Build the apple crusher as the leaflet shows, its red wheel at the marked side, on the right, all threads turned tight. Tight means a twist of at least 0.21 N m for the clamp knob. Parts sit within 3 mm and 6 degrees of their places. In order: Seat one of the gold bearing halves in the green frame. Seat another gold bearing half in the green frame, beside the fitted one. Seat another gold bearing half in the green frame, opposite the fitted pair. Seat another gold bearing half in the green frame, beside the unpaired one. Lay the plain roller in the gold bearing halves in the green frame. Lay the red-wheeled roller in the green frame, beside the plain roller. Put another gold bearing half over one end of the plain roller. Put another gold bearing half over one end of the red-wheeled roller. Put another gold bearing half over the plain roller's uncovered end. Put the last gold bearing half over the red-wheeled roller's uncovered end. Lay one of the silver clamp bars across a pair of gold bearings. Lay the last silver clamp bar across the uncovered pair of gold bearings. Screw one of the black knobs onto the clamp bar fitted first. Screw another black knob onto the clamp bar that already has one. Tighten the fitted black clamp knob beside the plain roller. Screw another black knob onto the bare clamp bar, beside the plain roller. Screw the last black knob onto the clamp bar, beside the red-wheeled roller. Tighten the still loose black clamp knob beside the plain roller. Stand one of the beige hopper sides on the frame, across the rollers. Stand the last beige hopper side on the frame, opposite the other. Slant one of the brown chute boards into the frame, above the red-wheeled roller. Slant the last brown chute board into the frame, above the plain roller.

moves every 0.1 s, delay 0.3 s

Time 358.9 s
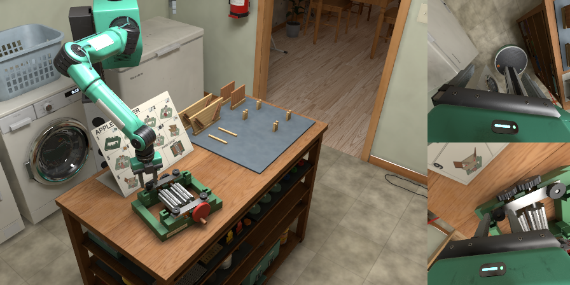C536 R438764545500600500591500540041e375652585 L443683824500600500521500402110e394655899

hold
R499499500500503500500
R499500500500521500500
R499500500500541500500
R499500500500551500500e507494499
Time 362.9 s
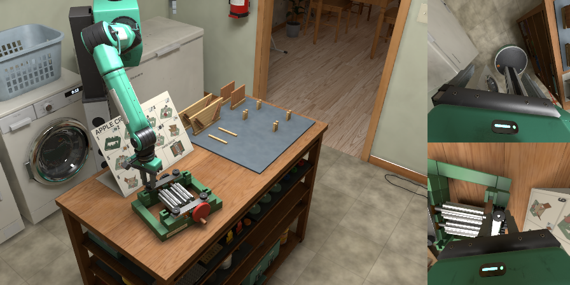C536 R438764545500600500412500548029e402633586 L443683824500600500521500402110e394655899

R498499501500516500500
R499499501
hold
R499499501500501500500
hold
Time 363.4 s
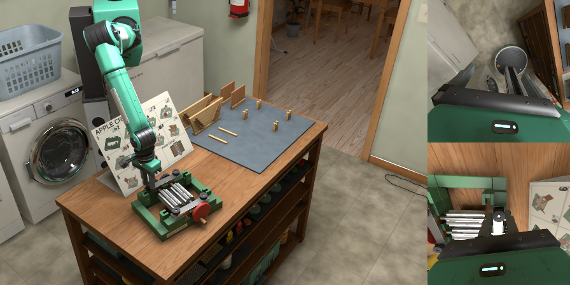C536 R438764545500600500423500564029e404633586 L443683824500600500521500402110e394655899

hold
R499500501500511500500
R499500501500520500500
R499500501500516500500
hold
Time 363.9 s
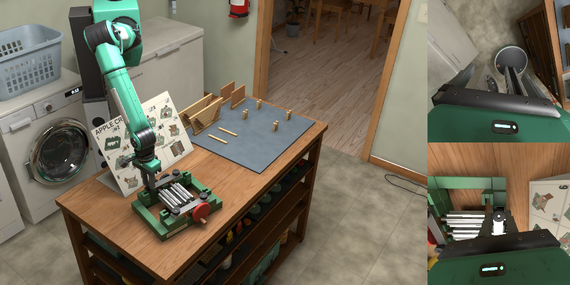C536 R438764545500600500424500565029e405632586 L443683824500600500521500402110e394655899

hold
R498499501500501500510
R498499501500501500509
hold
R499499500
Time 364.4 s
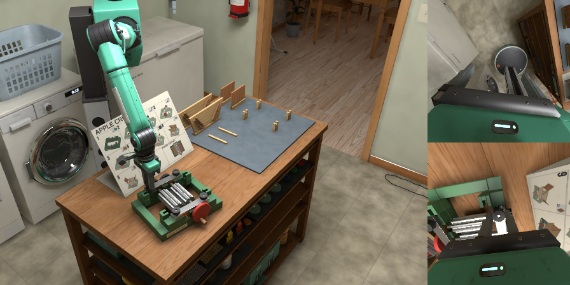C536 R438764545500600500436501577029e406632586 L443683824500600500521500402110e394655899

hold
hold
R499499501
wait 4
Re509497502
Re515495503
Re515496503
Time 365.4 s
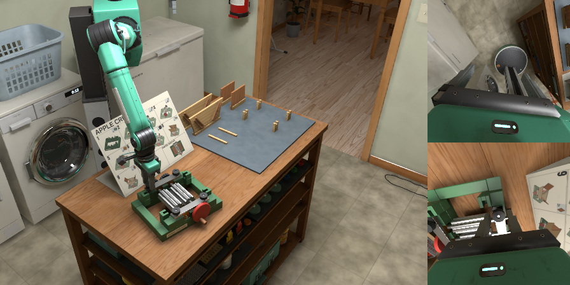C536 R438764545500600500437500577038e407632586 L443683824500600500521500402110e394655899

hold
hold
hold
hold
hold
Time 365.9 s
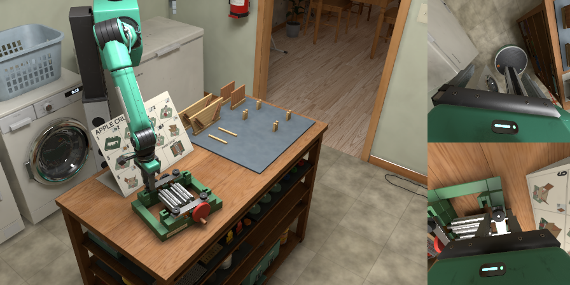C536 R438765545500600500437500577038e412631587 L443683824500600500521500402110e394655899

R499497501
R499489501
R500481503500498500500
R505479510500493500500
R509482518500487500500
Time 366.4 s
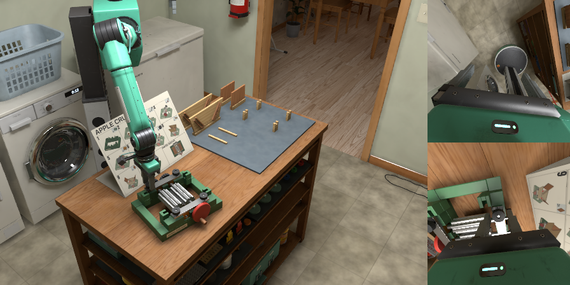C536 R438764545500600500437500577038e411629588 L443683824500600500521500402110e394655899

R516489529500479500500
R522495538500472499500
R527497546500466499500
R529497550500462500500
R529497551500461500500
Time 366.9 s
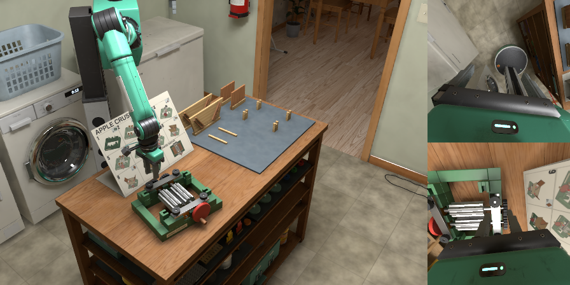C536 R444756554500600499420500561038e412621592 L443683824500600500522500402110e394655899

R530497551501461500493
R530497551501461500500e517496505
R530497552500461499500e518498505
R530497551500461499500e520500505
R530497551501462500500
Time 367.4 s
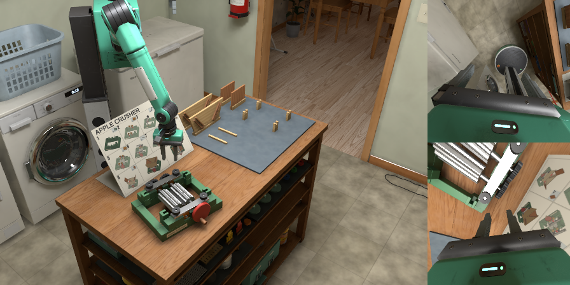C536 R460755580500600500400500496031e422617596 L443683824500600500521500402110e394655899

R530497551501461500500
R529497551500461499500
R528497551500461499500
R526497553501461500500
R524497553501462500500
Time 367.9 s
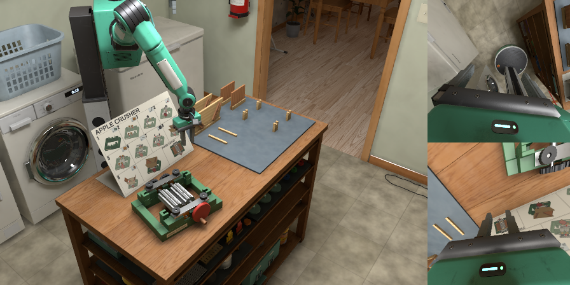C536 R477754606500600500427500431031e432619598 L443683824500600500521500402110e394655899

R520497554500462499500e522522498
R516498556500461499500e528520503
R513497559501461500500e533517509
R509497560501461500500e539509518
R505497560501462499500e544499529
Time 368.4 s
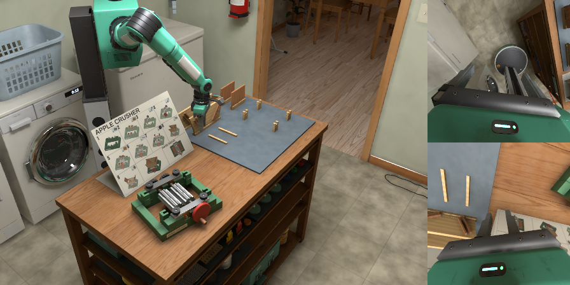C536 R490753634501600499489499401031e444629597 L443683824500600500521500402110e394654899

R500497560501463499500
R497498559501465500500
R495501550501471500500
R494507539501478500500
R495516525501485500500
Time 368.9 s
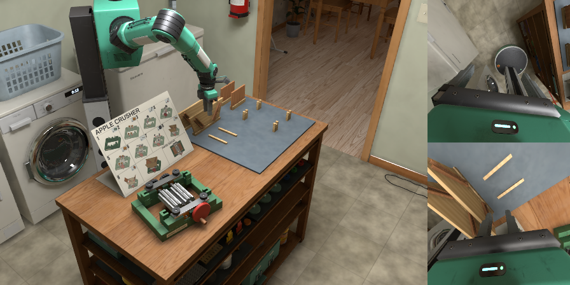C536 R494752665501600499556499417031e466629612 L443683824500600500521500402110e394654899

R497524513501492500500
R498525505501497500500
R499520501
R499510499
hold
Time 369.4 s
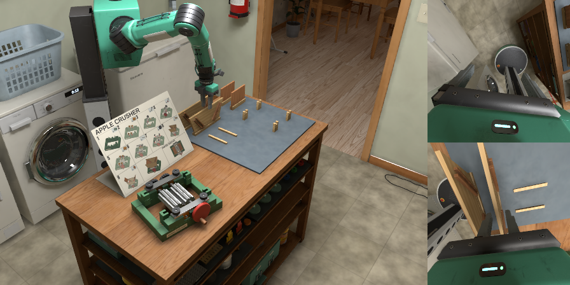C536 R493760681501600500578499438031e480633625 L443683824500600500521500402110e394654899

hold
hold
hold
hold
R500500499
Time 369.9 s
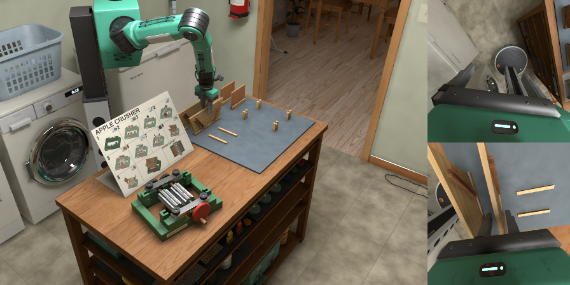C536 R493764681501600500578499438031e481635625 L443683824500600500521500402110e394654899

hold
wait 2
R499505500
R499511500500499500500
R499516500
R499519500
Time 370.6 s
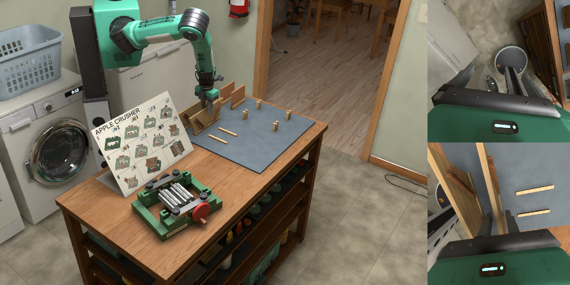C536 R493764681501600500578499438031e481636625 L443683824500600500521500402110e394654899

R499520500
R499520500e511513511
R499518499e516501527
R498515499e519492541
R499508500e513493532
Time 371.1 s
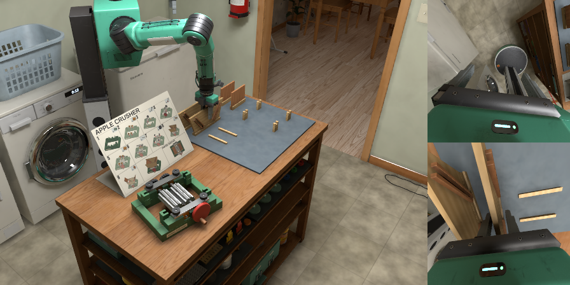C536 R493773681501600500579499439031e486643629 L443683824500600500521500402110e394655899

Re505497514
hold
hold
R498500499500500500469
hold
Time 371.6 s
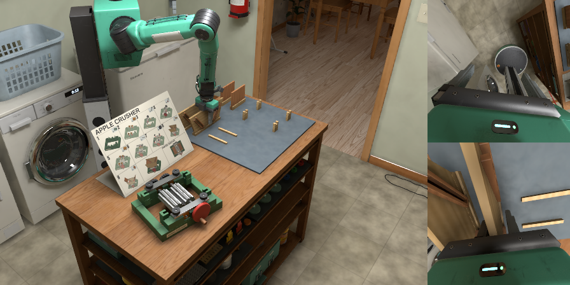C536 R493779681501600500579499439031e491641640 L443684824500600500521500402110e394655899

hold
hold
hold
hold
R500489499e495494493
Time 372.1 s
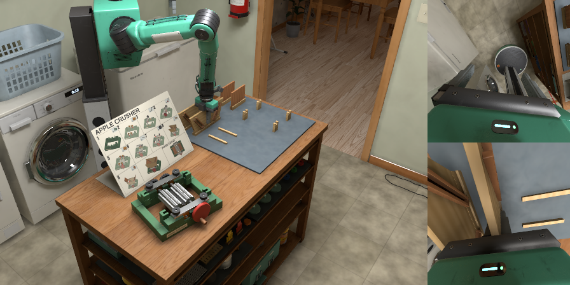C536 R493779681501600500579499439009e491641640 L443683824500600500521500402110e394655899

R500479498e488489482
R500473492500501499500e480489469
R501474482e476488466
R501479469500501500500e473487466
R501486457500502500500e471488467
R501489446500503500500e465488463
